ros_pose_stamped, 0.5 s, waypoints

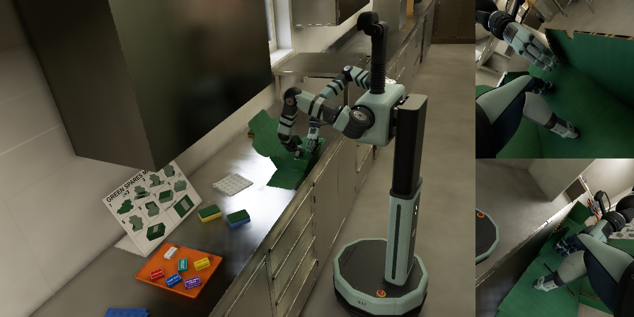R 408 -49 926, 0 1 -100, -15 99 1, 70, tips 13 -2 105, 17 80 105, 3 81 105, -10 82 102. L 439 85 912, 1 -3 -100, -14 99 -3, 81, tips 13 12 103, 18 -91 104, 3 -91 104, -10 -92 101. Base. Camera -508 1666 1975, 58 -66 -48, -79 -59 -14
right_pose: {position: {x: 0.4079, y: -0.0489, z: 0.9258}, orientation: {x: -0.077, y: 0.997, z: 0.003, w: 0.000}}
right_gripper: {position: 0.0703}
right_thumb: {thumb_x: 0.0128, thumb_y: -0.0020, thumb_z: 0.1048}
right_index: {index_x: 0.0174, index_y: 0.0803, index_z: 0.1053}
right_middle: {middle_x: 0.0034, middle_y: 0.0814, middle_z: 0.1053}
right_ring: {ring_x: -0.0105, ring_y: 0.0820, ring_z: 0.1024}
left_pose: {position: {x: 0.4392, y: 0.0851, z: 0.9120}, orientation: {x: -0.070, y: 0.997, z: -0.014, w: 0.005}}
left_gripper: {position: 0.0806}
left_thumb: {thumb_x: 0.0129, thumb_y: 0.0117, thumb_z: 0.1026}
left_index: {index_x: 0.0176, index_y: -0.0905, index_z: 0.1037}
left_middle: {middle_x: 0.0033, middle_y: -0.0914, middle_z: 0.1043}
left_ring: {ring_x: -0.0104, ring_y: -0.0916, ring_z: 0.1013}
base: {forward: 0.0000, left: 0.0000, turn_left: 0.000}

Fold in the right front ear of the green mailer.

right_pose: {position: {x: 0.4231, y: -0.0646, z: 0.9298}, orientation: {x: -0.077, y: 0.997, z: 0.003, w: 0.000}}
right_gripper: {position: 0.0719}
right_thumb: {thumb_x: 0.0130, thumb_y: -0.0023, thumb_z: 0.1047}
right_index: {index_x: 0.0175, index_y: 0.0823, index_z: 0.1052}
right_middle: {middle_x: 0.0034, middle_y: 0.0812, middle_z: 0.1052}
right_ring: {ring_x: -0.0106, ring_y: 0.0823, ring_z: 0.1024}
left_pose: {position: {x: 0.4373, y: 0.0873, z: 0.9020}, orientation: {x: -0.071, y: 0.997, z: 0.001, w: -0.004}}
left_gripper: {position: 0.0751}
left_thumb: {thumb_x: 0.0147, thumb_y: 0.0060, thumb_z: 0.1043}
left_index: {index_x: 0.0176, index_y: -0.0899, index_z: 0.1039}
left_middle: {middle_x: 0.0032, middle_y: -0.0903, middle_z: 0.1060}
left_ring: {ring_x: -0.0104, ring_y: -0.0912, ring_z: 0.1016}
